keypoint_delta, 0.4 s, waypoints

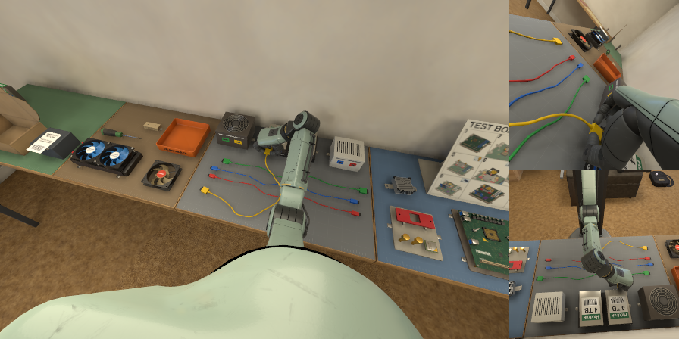R 56 706 611, 2 98 21, -96 -4 29, 9, tips 22 36 128, 24 75 130, 8 55 75, -14 52 67. Base. Head 23 54. Camera 743, 0 81 59, 100 0 0

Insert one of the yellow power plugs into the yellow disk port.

R501500505491500502509501496t501507498i502491496m500499501r500500501 B500500500
